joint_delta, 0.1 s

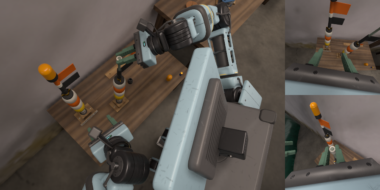R joints 150 49 -78 115 86 -67 -138, 533 -122 1174, 68 45 -58, 55 -83 0, 19. L joints 128 35 -52 123 77 -100 -124, 482 101 1127, 63 -31 -71, -44 -90 0, 60. Torso joints 329. Base. Camera 390 144 1698, 3 -33 -94, -89 -44 13

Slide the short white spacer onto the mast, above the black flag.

R481517471544457530528495 B500500500
